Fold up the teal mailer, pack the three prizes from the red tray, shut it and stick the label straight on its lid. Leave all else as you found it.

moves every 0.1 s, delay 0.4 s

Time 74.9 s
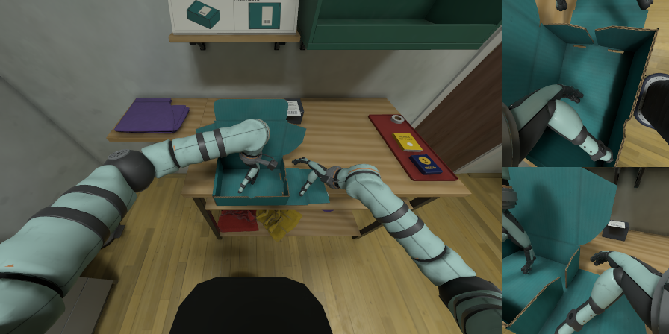C553 R539623331436576500500500600081t513474594i518604595m504605595e608607249 L496625323463575444469434432081t513515601i518406600m503407603e436575304 E500543

R532495485515481497500t500510506i500487507m500488507 Li500497500
R533496485516481498500t500508504i500486505m500487504e520482477
R531497487516482499500t500505502i500487503m500488502e510493478 L496508497i501497501
R529499489517482499500t500505503m500490501e501503480
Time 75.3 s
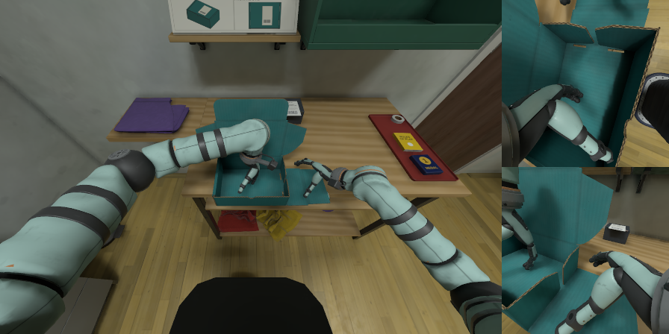C553 R545622328437578499487491599081t513479598i518597600m504598601e615602243 L496625323463574444470434432081t513515601i518405599m504406602e436575304 E500543

R527503490518483500500t500505502i500491500m500489500 Li501498500
R525506492519484502500t500509502i500488500m500488500
R524507492519484503500t500512502i500490500m500489500 Li501498499
R523507492519484503500t500512501m500495500 Lm501488496
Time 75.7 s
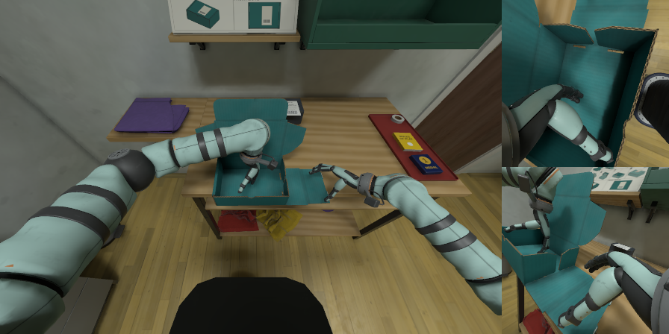C553 R559621322439579502461468586081t513487602i518581605m504583605e620598234 L496624323463575445469434431081t513515601i518405602m503405603e435575304 E500543

R521511492518486503500t500510500m500496500
R519518491515489504500t500507499i500499500 Li501499499
R516529489512493505500t500502500i500499500m500499500
R512535489509496506500t500507500i500493500m500496500
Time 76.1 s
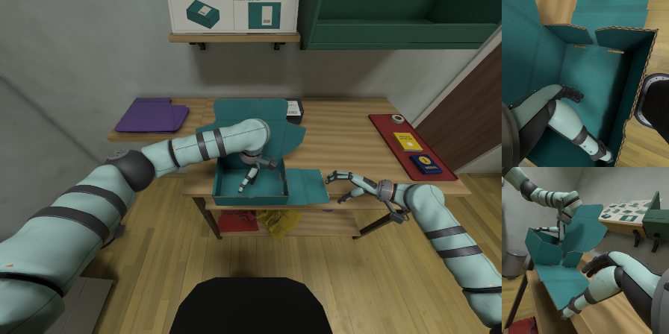C553 R571624318434575509445444562057t513500606i518570605m504570605e614605230 L496624323464575445469434431081t513515601i518406602m503406603e435575304 E500543

R506523493504498504500t499500500i500499500m499500500
R501507498t500502499i500501500
Rt500502499m500502500 Li501499500
R498499500 Li501500500
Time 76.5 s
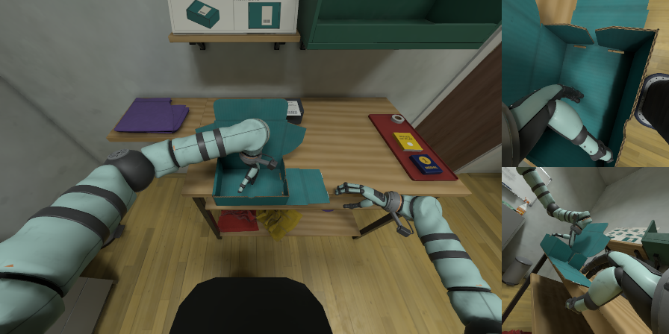C553 R578636314427566516445429543048t513507605i517567605m504568605e608611231 L496624323464575445469434431081t513515601i518406601m503406603e435575304 E500543

hold
hold
R495515500 Li501500501
R489529500
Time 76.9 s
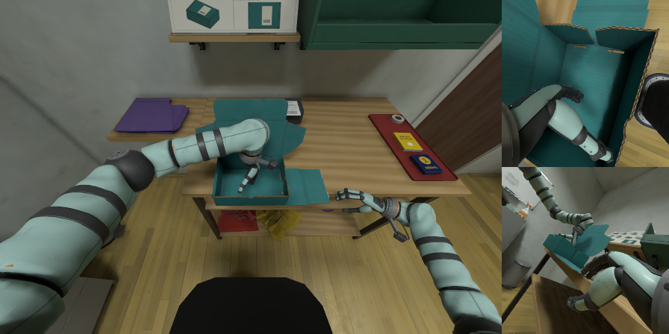C553 R579638313426565516445428543046t513510604i518568605m503569605e607611231 L496624323464575444469434431081t513515601i518406601m503406603e435575304 E500543

R479521501
R471505501 Li501500500
R469493499
R469485498
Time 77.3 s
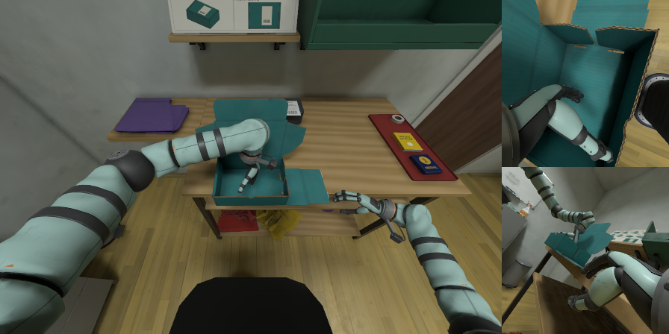C553 R577644313426565516445428543045t513511604i518568605m504569605e604614232 L496624323464575445469434431081t513515601i518406602m504406603e435575304 E500543

R471481499 Lm500489497
R474479500
R477478502 Li500501500
R479477504500499500500
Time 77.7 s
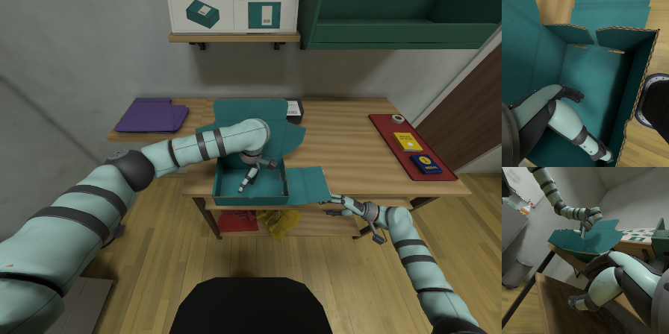C553 R564643313426566516445428543045t513511604i518568605m503569605e600617229 L496624323464575445469434431081t513515601i518406602m504406603e435575304 E500543

R481475506500498498500
R482473508499497495500 Lm501489497
R483471509497495491500
R483471510497493488500
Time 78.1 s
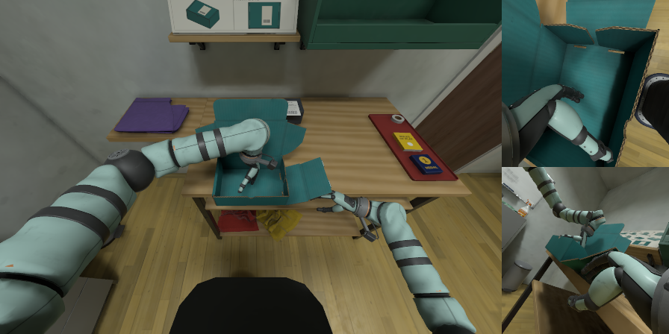C553 R554634314426566515445428543045t513511604i518568605m503568605e599617228 L496624323463575445469434431081t513515601i518406602m503406603e435575304 E500543

R483473511497492486500
R484475512498492485500i500502500
R485477511499491485500
R486479511499491485500
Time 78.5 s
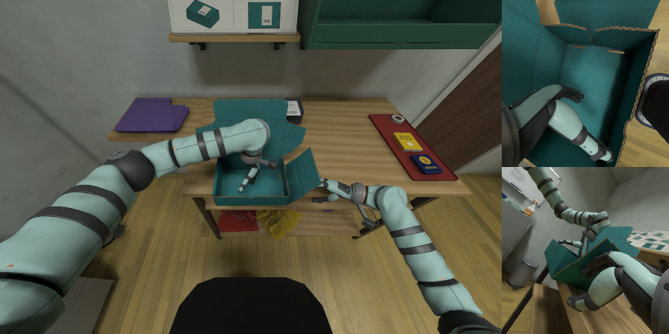C553 R547622317435575508433438540045t513511604i517567605m504568605e606612237 L496624323463575445469434431081t513515601i518407602m503406603e435575304 E500543

R485481511500491485500
R483483510501491485500
R482486509501490485500
R481490509502490486500
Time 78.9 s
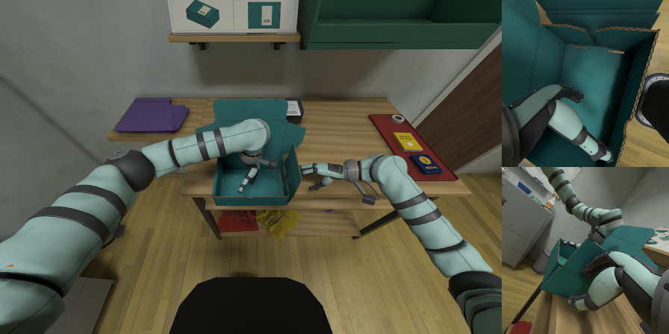C553 R541613322453589498416456532045t513511604i517568605m504568605e612600254 L496624323463575445469434431081t513515601i518407602m503406603e435575304 E500543

R481497509503490486500
R482505509504490486500 Lm501489498
R486515508504491487500i500501500m499503501
R491523506504492489500i500502500
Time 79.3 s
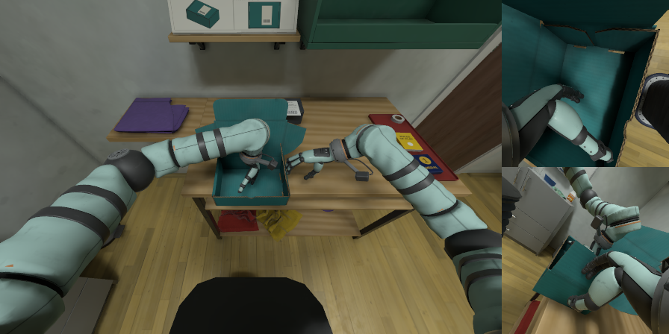C553 R534608326475597495404476518044t513511604i517568605m504567605e610590271 L496624323463575445469434431081t513515601i518407602m503406603e435575303 E500543

R493528504503494491500i500502500
R493531503502496494500
R492531501
R493530500m500499500
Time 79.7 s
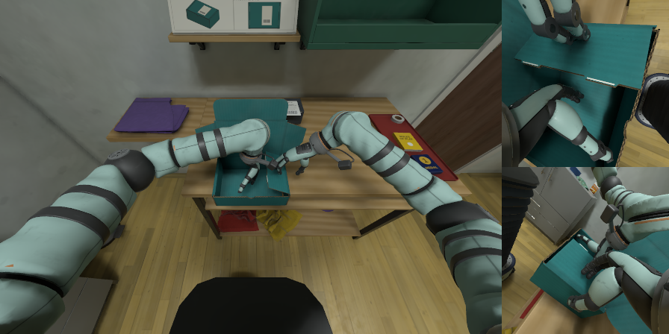C553 R530614329495600498400495503045t513511604i518568605m503569605e603587281 L496624323463575445469434431081t513515601i518407602m504406603e436575304 E500543

R496519500i500499500
Rm501498500
Ri500498500
Rm501498500 Lm501489497
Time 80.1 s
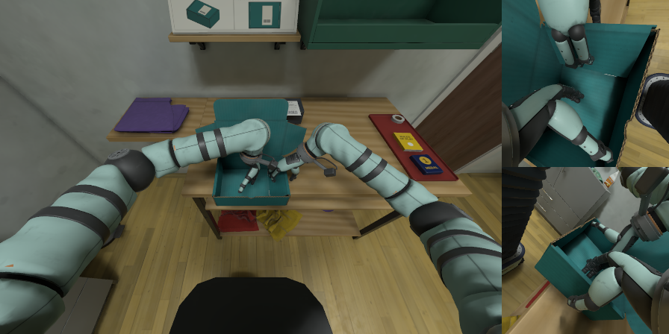C553 R527627330500600500400500499047t513511604i518570605m503570606e598593280 L496624323463575445469434431081t513515601i518407602m504406603e436575303 E500543

R500500500501500500500t500503501i500499501m500499500
R503499499506500500500t500505500i500500501
R507498499510500499500i500501500e507508487
R508498499511500499500t500504500e507508486
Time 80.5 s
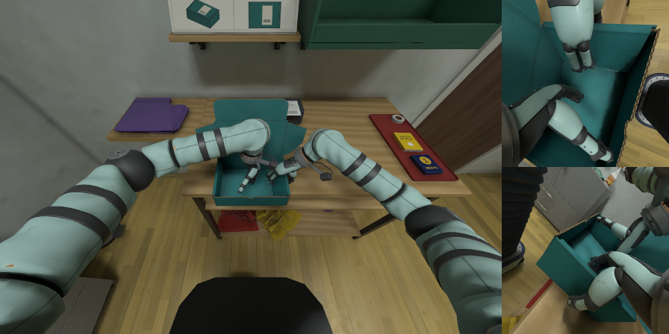C553 R526628330500600500400500499046t513511604i518569605m504569606e598594280 L496624323463575445469434431081t513515601i518407602m504406603e436575303 E500543

R506497499511500500500t500504500i500502499m500499499
R504497500510500500500i500501500m500499499 Li500501501
R503497500509500500500t499503500m500499499
Rt499503500m500499500
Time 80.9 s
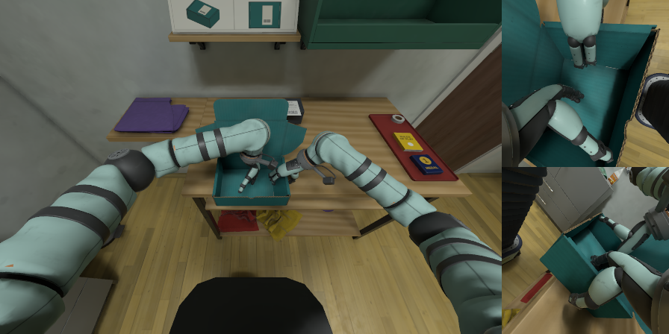C553 R529628330500599512400500499043t513515604i518572606m503571606e600596275 L496624323463575445469434431081t513515601i518407602m504406603e436575303 E500543

Ri500499500m500499500
Rt500503500i499500500m500499500
Rm500499500
Rt500502500m500499500 Lm500490498
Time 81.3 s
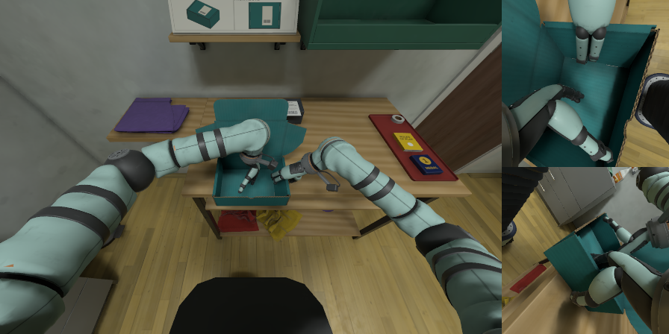C553 R530627330500597525400500499042t513519604i518574605m503573605e603598271 L496624323463575445469434431081t513515601i518407602m504406603e436575304 E500543

Rt500502500m500499500 Li500501500
R501499500501500500500t500502500m500499500
R502499500502500500500t500502500
R502499500502500500500t500502500i501500500m500499500 Li500501500
R502499500502501500500t500502500m500500499
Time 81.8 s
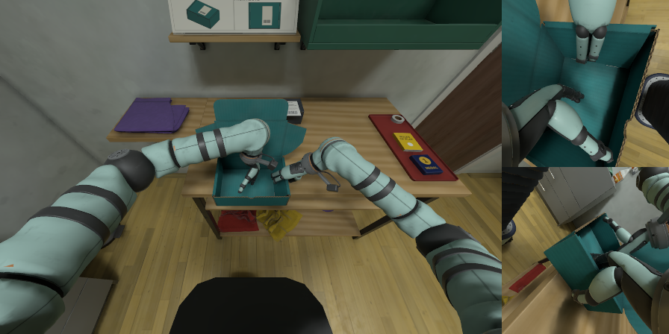C553 R530627330500597524400500499040t513522604i517575605m503574605e603598271 L496624323464575445469434431081t513515601i518407602m503406603e436575303 E500543

R502499500502501500500t500502500i500499500
R502499501502500500500i500499500m500500499
R502498501502500500500m500499500
R502498500502500500500t500501500m500499500
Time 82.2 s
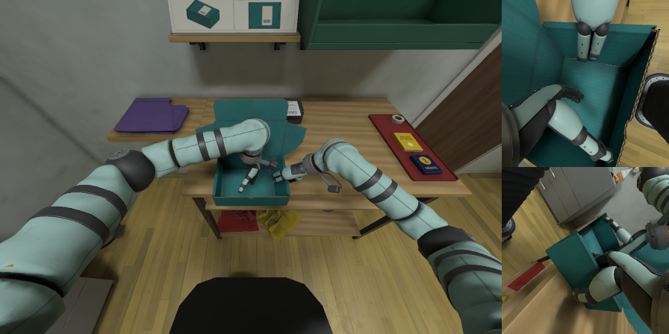C553 R531627330500596527400500499039t513525604i518577605m503576605e603599270 L496624323463575445469434431081t513515601i518407602m503406603e436575303 E500543

Rt500500499i499495500m500498500
Rt501512496i499487501m500493500
Rt503524489i499478499m500488499
R500499500t504529484i499472497m500485498
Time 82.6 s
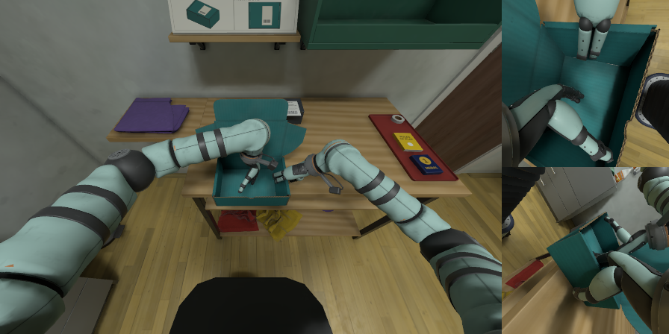C553 R532627330500595530400500499039t513526604i518579605m504577605e604599268 L496624323463575445469434431081t513515601i518407602m503406603e436575303 E500543

R501499500500500501500t503520488 Li499501500
R503499500500500502500t502516491i500474495m500487498
R503499500500500503500i500473495
R502499500500501503500m500487498
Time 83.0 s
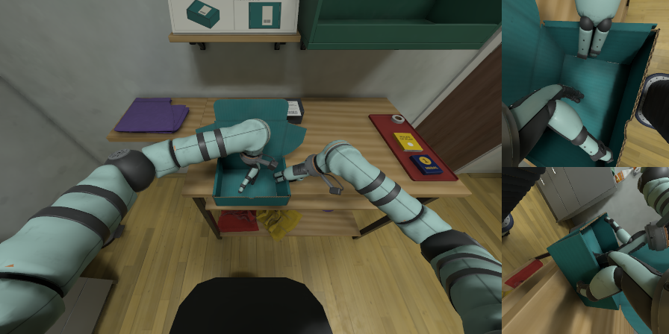C553 R532627330499595531400500499017t515542598i517573605m503572605e604599268 L496624323463575445469434431081t513515601i518407602m504406603e436575303 E500543

R502499500500501503500 Lm500489498
R502498500500500503500t502518489i499475494m500488497
R501498500500500503500m500489497
R500497500500500503500t502517490m501491498 Li500499501m500489498
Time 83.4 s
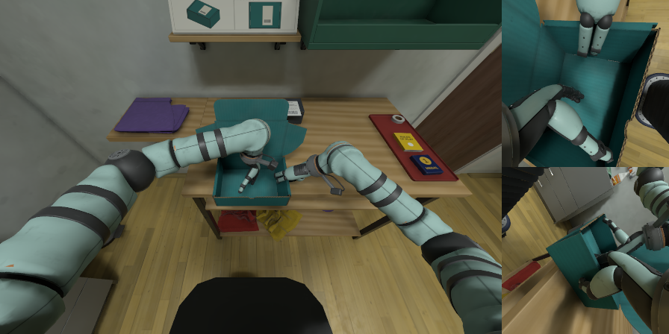C553 R533627330495595531400495499012t515544598i518568605m503568605e605600267 L496624323463575445469434431081t513515601i518408602m504406603e436575303 E500543

R501497500500500503500i499480494m501490498
R501497500500500503500t502518489
Ri499479494m500489497 Li501498499
L496508496m500489498
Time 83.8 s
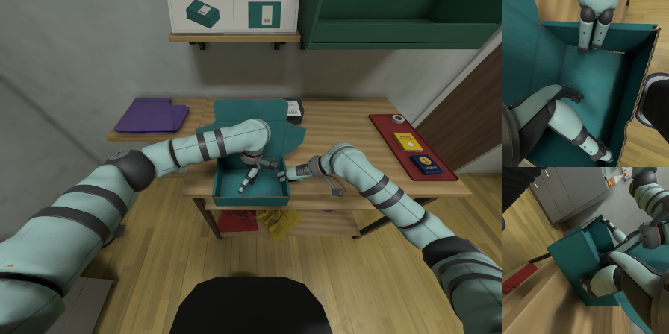C553 R533627330491595531400491499003t515547597i518562605m503563604e605601265 L496624323463575445469434431081t513515601i517408602m503406603e436575303 E500543

Li501497498
Li501495497
Li501494496
Li501494496
Li501494495
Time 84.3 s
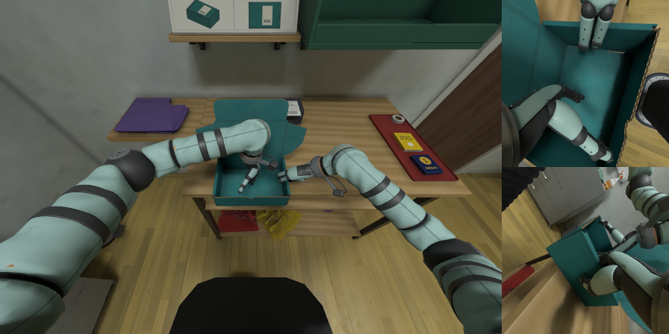C553 R533627330489595531401489499003t515547598i518563605m504564605e605601264 L496625323463575445469434431081t513515601i518409603m504406603e436575303 E500543

Li501494494
R500497500500500501500 Li501494494m499489498
R500497500500500503500 Li501495496
R500497500500500505500 Li500497499
R501497500500500505500 Li500498500
R501496500500500505500t503519487 Li500499501
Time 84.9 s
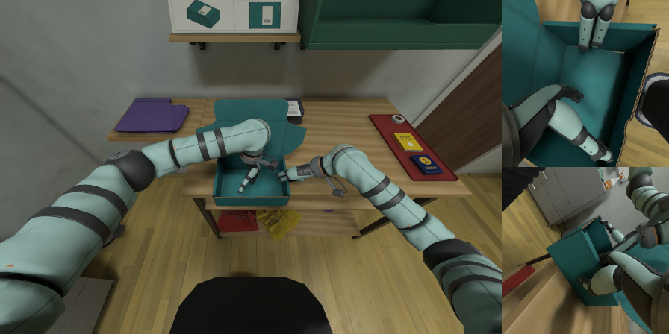C553 R533627330489595531401489499003t515547598i518562605m504564605e605601264 L496624323463575445469434431081t513515601i518405599m504406603e436575303 E500543

Li500500502
Li500501502
Li500501502
Li500502502
